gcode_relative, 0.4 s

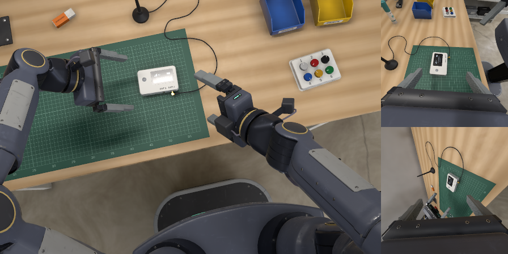R 420 -10 173, 64 46 -62, -65 -12 -75, 110. L 515 165 100, -5 -71 -70, -100 6 1, 110. Camera 252 66 931, 15 -4 -99, -21 -98 0

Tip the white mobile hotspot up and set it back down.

M2
